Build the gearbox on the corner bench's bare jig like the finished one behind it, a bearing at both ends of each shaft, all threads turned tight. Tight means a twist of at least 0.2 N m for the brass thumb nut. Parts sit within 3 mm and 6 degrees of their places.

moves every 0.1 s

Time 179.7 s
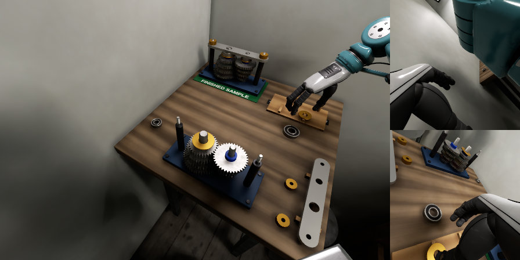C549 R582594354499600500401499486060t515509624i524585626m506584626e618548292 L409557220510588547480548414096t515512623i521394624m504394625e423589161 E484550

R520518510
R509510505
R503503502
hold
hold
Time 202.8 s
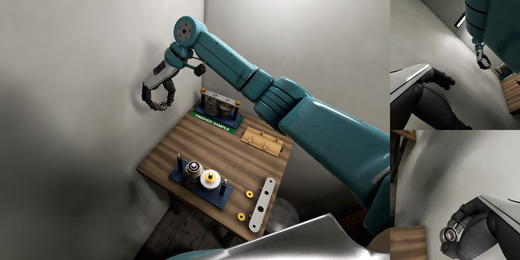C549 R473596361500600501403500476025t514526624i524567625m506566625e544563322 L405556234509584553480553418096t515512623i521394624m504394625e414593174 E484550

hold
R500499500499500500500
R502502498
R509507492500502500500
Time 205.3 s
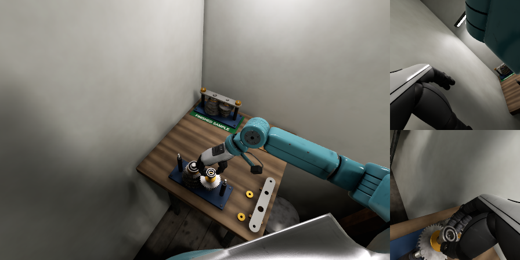C549 R513642326500600499400500503026t515525624i524567625m507566625e596591288 L405555234509584553480553418096t515512623i521394624m504394625e414593174 E484550

R500512500
R500512500
R500510500
hold
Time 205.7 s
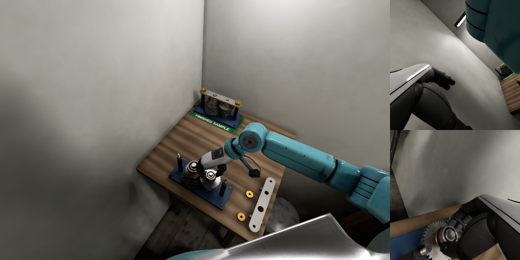C549 R513647326500600499400500503026t515525624i524567625m507566625e595592288 L405555234509584553480553418096t515512623i521394624m504394625e414593174 E484550

R500502500
hold
hold
R500499500t501512497i499494498m499495498
R500498500t500502500i500499500m500499500
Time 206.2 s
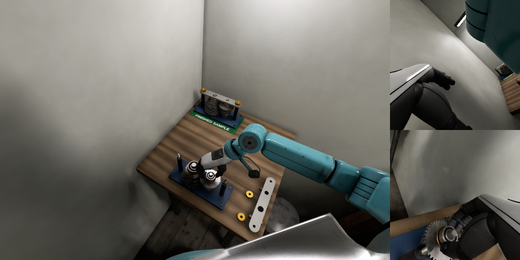C549 R513648326500600499400500503026t515525624i524567625m507566625e595592287 L405555234509584553480553418096t515512623i521394624m504394625e414593174 E484550

R500498500t500499500i500501500m500501500
R500497500500501500500t500499500i500501500m501501500
R500488500t500498500i500502500m500502500
R503478499500503500500t500498500i500503500m500503500
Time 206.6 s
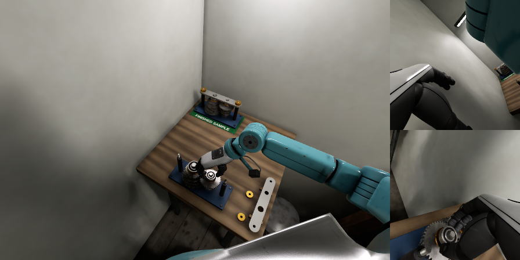C549 R513645326500600499400500504030t515523624i524569625m507568626e595592288 L405555234509584553480553418096t515512623i521394624m504394625e414593174 E484550

R515471496500506500500t500493500i500507500m500509500
R528471491500509500500t500493500i500507500m500509500
R539481488500510500500i500506500
R545494486500511500500t500498500
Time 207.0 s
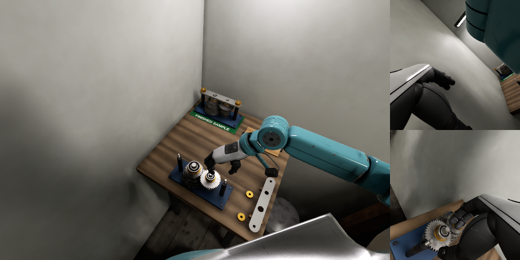C549 R524634323500600500401500515045t515516624i524576625m507577626e608584283 L405555234509584553480553418096t515512623i521394624m504394625e414593174 E484550

R546506486500511500500
R544516486500510500500
R541526487500510500500
R537533489500511500500
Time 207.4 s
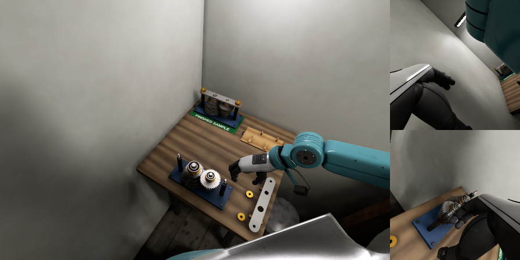C549 R540639318500600500404500529047t515516624i524578625m507578626e622569273 L405555234509584553480553418096t515512623i521394624m504394625e414593174 E484550

R533537490500511500500
R531539491500511499500
R530539491500510499500
R528538491500510500500
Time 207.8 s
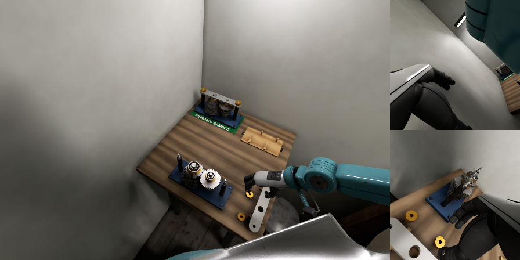C549 R556657313500600500411500546047t515516624i524578625m507578626e624568267 L405555234509584553480553418096t515512623i521394624m504394625e414593174 E484550

R522532493500508500500
R514524495500505499500
R507513498
hold
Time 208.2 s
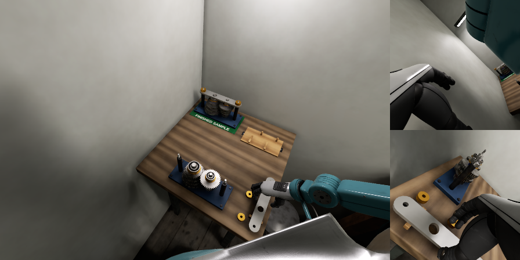C549 R563667310500600500415500553047t515516624i524578625m507578626e623571264 L405555234509584553480553418096t515512623i521394624m504394625e414593174 E484550

R500500501
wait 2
R500500500
R500502500t500506500i500495500m499495500
R500507501
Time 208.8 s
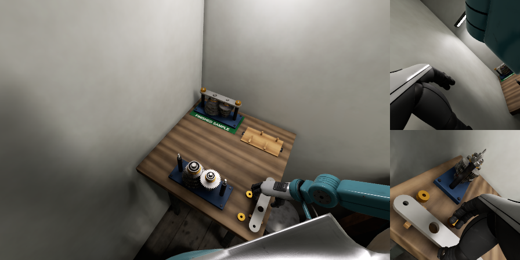C549 R563667311500600500415500553045t515517625i524577625m507577626e623571264 L405555234509584553480553418096t515512623i521394624m504394625e414593174 E484550

R500510501t500506500i500495500m500494500
R500510501t500505500i500495500m500495500
R500507501t500504500i500495500m500495500
Rt500499500i500495500m500499500
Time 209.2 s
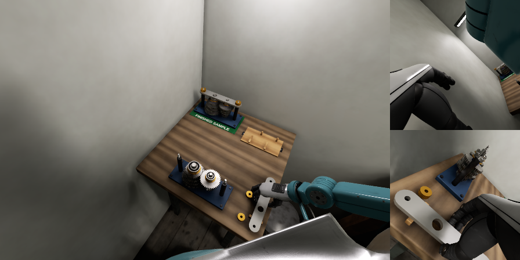C549 R563671311500600500415500553033t515522625i524570625m506570626e622574265 L405555234509584553480553418096t515512623i521394624m504394625e414593174 E484550

Rt500505499i500499500m500498499
Rt501516497i499495499m500494498
Rt502525493i499491497m500489496
Rt502527492i498488497m499487496
Rt502527491i498487496m499486495
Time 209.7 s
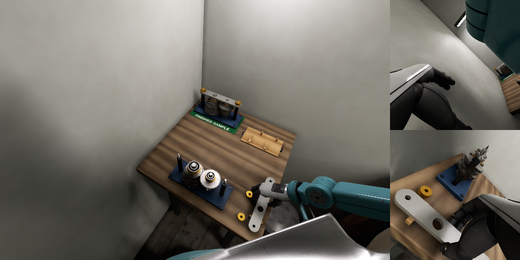C549 R563671311500600500415500553030t515524624i524570625m506569625e622574265 L405555234509584553480553418096t515512623i521394624m504394625e414593174 E484550

Rt502526492
hold
Ri499487497
hold
R500495500500502500500
R500484500500504500500
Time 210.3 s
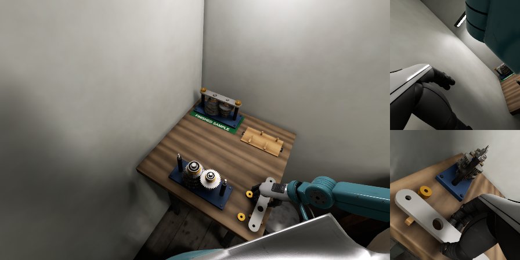C549 R563671311500600500416500554030t515524624i523569625m506569625e622574264 L405555234509584553480553418096t515512623i521394624m504394625e414593174 E484550

R499472500500508501500e507493479
R499464500500514500500e506496467
R500461500500518500500e502500460
R501460501500520500500e498504459 L500500499501500500500
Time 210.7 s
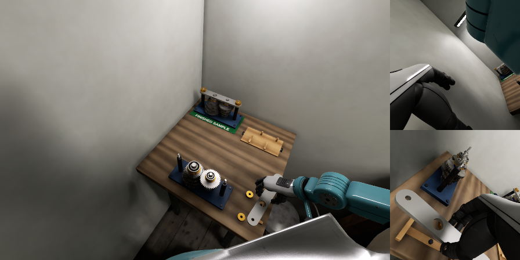C549 R562657311500600499427500568030t515524624i524569625m506569625e624572252 L405555234509584553480553418096t515512623i521394624m504394625e414593174 E484550

R500460502500520500500e494507461 L500500500
R499460502500520499500e490511467
R493463503500520499500
R483469506500519500500
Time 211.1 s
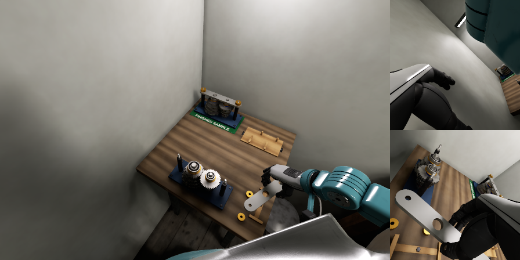C549 R561640311500600499450501587030t515524624i524569625m506569625e620576238 L405555234509584553480554418096t515512623i521394624m504394625e414593174 E484550

R473476510501519500500
R467486512500519500500
R464492512500520500500
R462495512500519500500
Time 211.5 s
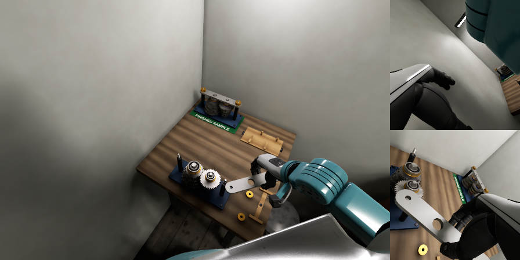C549 R551634315500600499473500596030t515524624i524569625m506569625e604596240 L405555234509584553479554418096t515512623i521394624m504394625e414593174 E484550

R462496512500519500500
R462496513500519500500
R462496513500519500500
R462496512500519499500e442518522
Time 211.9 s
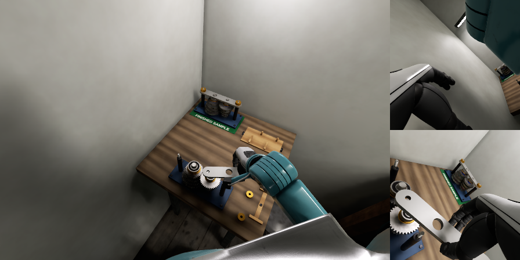C549 R532632321499600500506500600030t515524624i524569625m506569625e579610248 L405555234509584553479554418096t515512623i521394624m504394625e414593174 E484550

R462496512500519499500e451511528
R463496513500519500500e453505528
R464496513500519500500e450502523
R463497512500519500500e450498521
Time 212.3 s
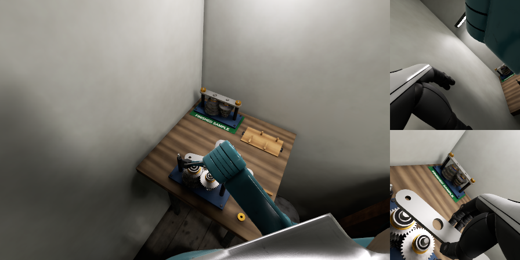C549 R516630327500600499534501594030t515524624i524569625m506569625e557613259 L405555234509584553479554418096t515512623i521394624m504394625e414593174 E484550

R466499510500517500500e462495522
R473502508501513500500e477494522
R484503506501507500500e489495516
R494501503
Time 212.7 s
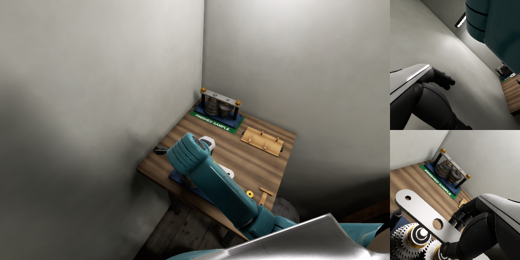C549 R505631330500600500551500586030t515524624i524569625m506569625e545611267 L405555234509584553479554418096t515512623i521394624m504394625e414593174 E484550

R498500500
R500500499500500501500
hold
R501504501
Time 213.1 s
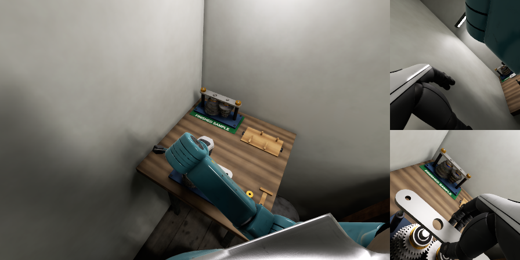C549 R504631331499600500552500586030t515524624i524569625m506569625e545611267 L405555234509584553479554418096t515512623i521394624m504394625e414593174 E484550

R501512501
R501517500500501500500
R501517499
R501513500
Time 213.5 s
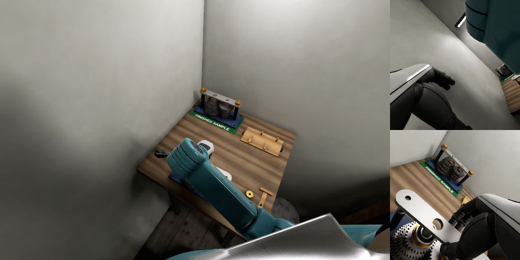C549 R505637331499600500553500585030t515524624i524569625m506569625e546612265 L405555234509584553479554418096t515512623i521394624m504394625e414593174 E484550

hold
hold
R500500500
hold
R500500500500500501500
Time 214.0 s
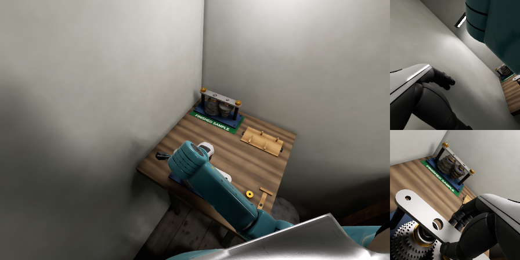C549 R505639331499600500553500585030t515524624i524569625m506569625e547612265 L405555234509584553479554418096t515512623i521394624m504394625e414593174 E484550

R500499500
R500500500
R500503500
R500505500
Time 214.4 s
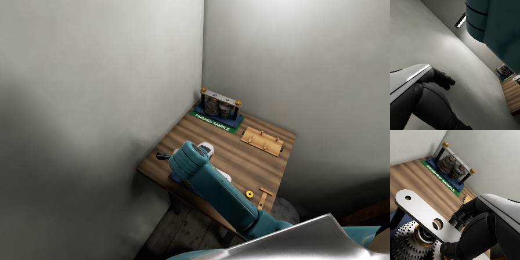C549 R505639331498600500553500585030t515524624i524569625m506569625e547612264 L405555234509584553479554418096t515512623i521394624m504394625e414593174 E484550

R500505500
R500505500
R500505500
R500506500
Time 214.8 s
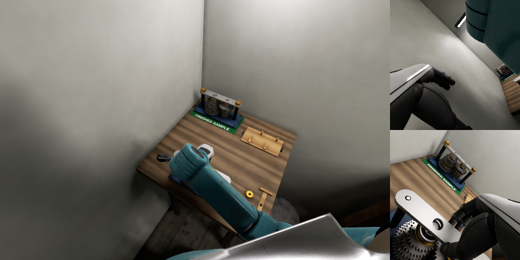C549 R505642331499600500552500585030t515524624i524569625m506569625e547612264 L405555234509584553479554418096t515512623i521394624m504394625e414593174 E484550

R500506499
R500505499
R500505500
R500506500
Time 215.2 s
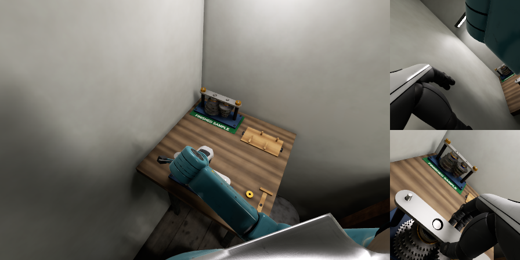C549 R505644331499600500553500585030t515524624i524569625m506569625e548612263 L405555234509584553479554418096t515512623i521394624m504394625e414593174 E484550

R500505500
R500503500
hold
R500501500
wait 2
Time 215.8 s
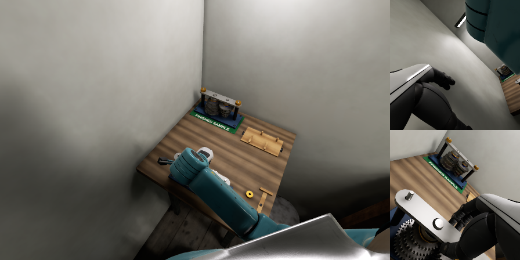C549 R505646331499600501553500585031t515523624i523569625m506569625e548612263 L405555234509584553479554418096t515512623i521394624m504394625e414593174 E484550

Rt501513497i499493498m500493498
R500500500t499500500i500499500m500499500
R500499500t500499500i500501500m500501500
R501497499500499500500t500499500i500502500m500502500
R504488498500497500500t500499500i500502500m500502500
R512478497500495500500t500498500i500503500m500503500e514501503
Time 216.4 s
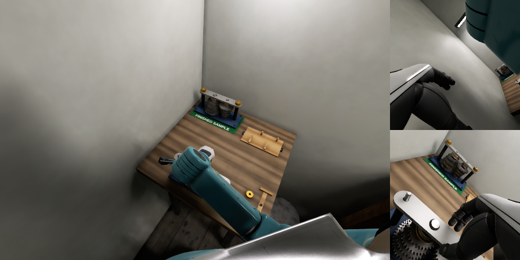C549 R506642330498600500550500587035t515521625i524572625m506572626e549612263 L405555234509584553480554418096t515512623i521394624m504394625e414593174 E484550

R528476493500491500500t500495500i500505500m500505500e532502499
R544482489500487500500i500504500
R553489487500484500500
R555496486500484499500
